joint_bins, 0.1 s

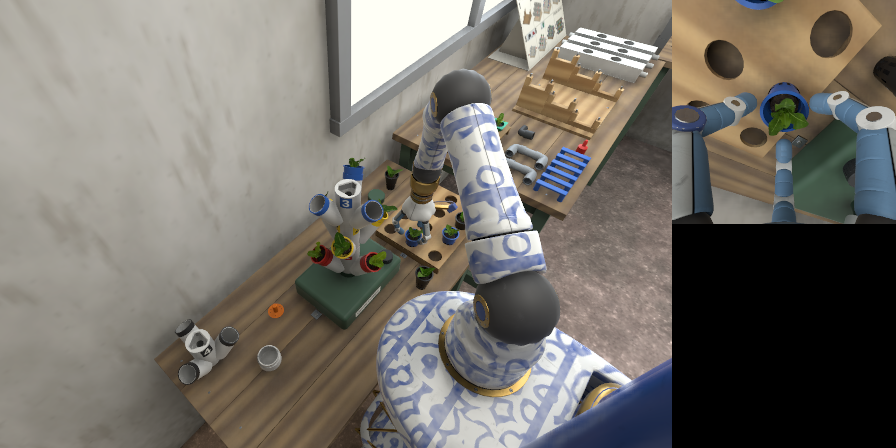R joints 39 58 -7 101 16 22 -152, 387 -315 81, 0 0 -100, -8 100 0, 56, tips 0 -37 146, 31 18 146, -31 18 146. Torso joints 574. Base. Camera 69 360 980, 44 -47 -77, -75 -66 -3

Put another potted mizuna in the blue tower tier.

128 130 129 127 128 127 128 95 128 128 128 128 128 128 128 128 128 128 128 128 128
